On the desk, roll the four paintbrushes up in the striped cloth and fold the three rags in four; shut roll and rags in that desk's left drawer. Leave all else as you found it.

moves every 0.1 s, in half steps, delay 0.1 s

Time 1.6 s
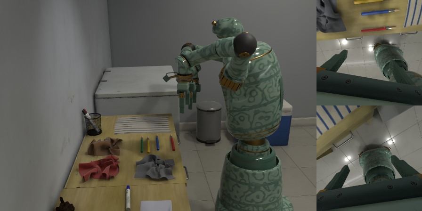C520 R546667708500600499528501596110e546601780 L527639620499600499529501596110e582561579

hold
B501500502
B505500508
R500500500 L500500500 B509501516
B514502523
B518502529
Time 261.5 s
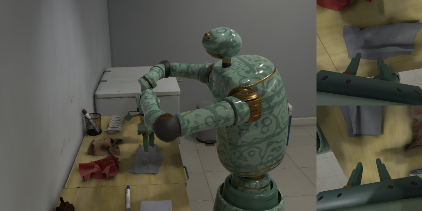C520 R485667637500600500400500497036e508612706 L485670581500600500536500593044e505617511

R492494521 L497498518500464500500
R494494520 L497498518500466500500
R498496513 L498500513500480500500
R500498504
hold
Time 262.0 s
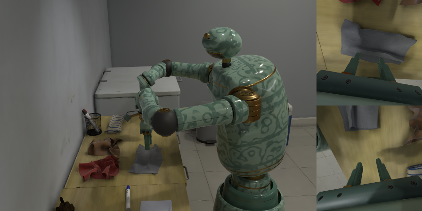C520 R484665642500600500400500497036e510612709 L485670586500600500511500599047e503614515

hold
hold
hold
L502512503
L500526507501498502500e500526507
L501530509e498530508
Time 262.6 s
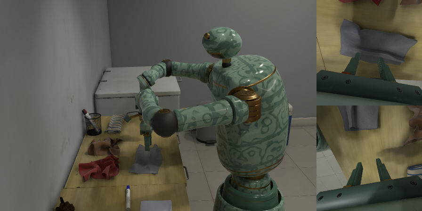C520 R484665642500600500400500497036e510612709 L485672586500600500511500599047e503614515

L501530509500498500500e499524510
L501530509e498522513
L502530511
L501532509500498500500
L499530510
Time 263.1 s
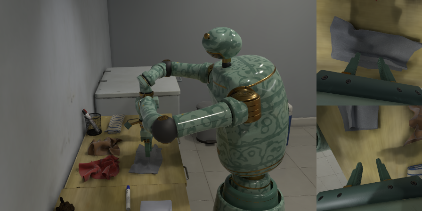C520 R484665642500600500400500497036e510612709 L484681589500600500509500600047e503621518

L502530511
L501526509501498502500
L500516504
hold
hold
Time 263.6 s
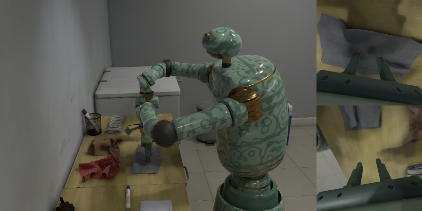C520 R484665642500600500400500497036e510612709 L484687591500600500508500600047e503626520

hold
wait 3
L502502499
L502504499
L502506499
L500506500
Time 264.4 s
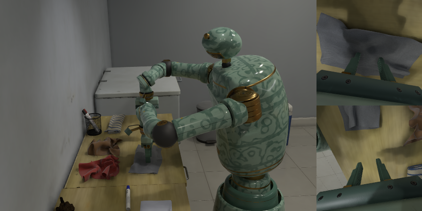C520 R484665642500600500400500497036e510612709 L484688590500600500508500600047e503627520

L501506502
L501506502
L500506500
L502506499500500500495
hold
hold
